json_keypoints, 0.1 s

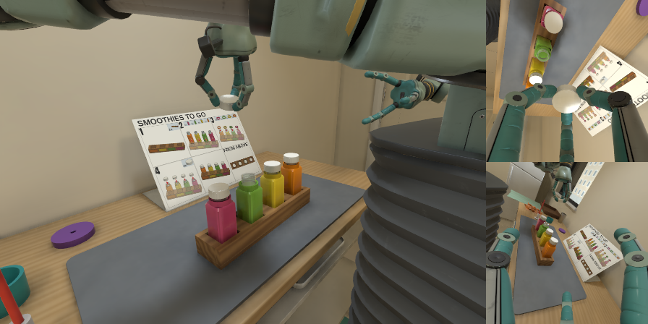R 424 -222 289, 15 99 -8, 99 -15 2, 142, tips 0 -82 147, 71 41 147, -71 41 147. L 416 260 321, 36 -6 -93, 26 96 4, 34, tips 0 24 145, 22 -13 146, -22 -13 145. Base. Camera -33 446 346, 86 -40 -31, -44 -90 -5
{"right": {"points": [405.6, -340.2, 298.4, 343.7, -209.7, 287.4, 503.9, -234.2, 289.9], "thumb": [0.0, -81.8, 146.7], "index": [70.7, 40.8, 146.7], "middle": [-70.7, 40.8, 146.7]}, "left": {"points": [372.6, 267.4, 432.5, 422.7, 286.4, 321.8, 408.4, 234.2, 319.6], "thumb": [0.0, 24.0, 145.4], "index": [22.1, -12.7, 145.5], "middle": [-22.2, -13.1, 145.2]}, "base": [0.0, 0.0, 0.000]}

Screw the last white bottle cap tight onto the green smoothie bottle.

{"right": {"points": [406.0, -340.0, 298.4, 344.1, -209.6, 287.3, 504.3, -234.1, 289.8]}, "left": {"points": [377.0, 238.9, 393.0, 394.2, 253.5, 273.5, 402.3, 215.2, 276.4], "thumb": [0.0, 4.2, 135.6], "index": [-4.6, 1.7, 129.5], "middle": [3.7, 2.6, 130.2]}, "base": [0.0, 0.1, 0.000]}
